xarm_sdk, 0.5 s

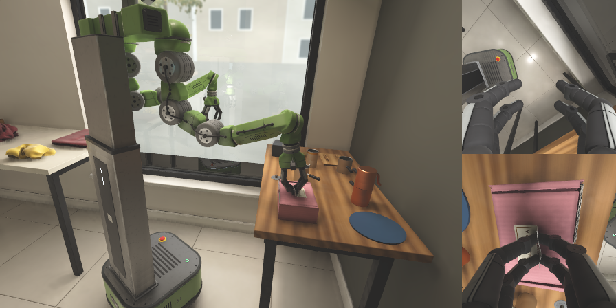R 261 -656 881, 9 -15 -98, -53 83 -18, 0, tips 19 -6 146, 18 5 147, -18 6 147, -18 -5 146. L 541 80 979, 0 0 -100, 98 -20 0, 50, tips 18 33 147, 18 -34 147, -18 -33 147, -18 33 147. Base. Camera -486 -991 1308, 70 62 -35, 67 -75 3
right.set_servo_cartesian([261.5, -655.7, 880.7, -169.8, -0.5, -147.4])
right.set_gripper_position(0)
right.move_thumb(18.7, -6.4, 145.7)
right.move_index(18.4, 4.7, 146.5)
right.move_middle(-18.4, 5.7, 146.6)
right.move_ring(-18.4, -5.4, 146.0)
left.set_servo_cartesian([541.1, 79.8, 979.3, 179.8, 0.1, 78.4])
left.set_gripper_position(339)
left.move_thumb(18.5, 32.8, 146.5)
left.move_index(18.4, -33.5, 146.6)
left.move_middle(-18.4, -32.7, 146.8)
left.move_ring(-18.4, 33.1, 146.7)
base.move(0.0, 0.0, 0.0)

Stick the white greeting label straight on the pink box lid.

right.set_servo_cartesian([263.1, -657.8, 874.6, -182.4, -0.4, -147.4])
right.move_thumb(18.7, 4.9, 140.0)
right.move_index(18.4, -15.4, 135.5)
right.move_middle(-18.4, -16.2, 133.6)
right.move_ring(-18.4, 9.8, 138.9)
left.set_servo_cartesian([541.2, 79.5, 979.2, 179.8, 0.1, 78.4])
left.move_thumb(18.4, 33.1, 147.1)
left.move_index(18.4, -33.2, 146.6)
left.move_middle(-18.4, -33.0, 146.8)
left.move_ring(-18.4, 33.5, 146.7)
base.move(-0.1, 0.0, 0.0)
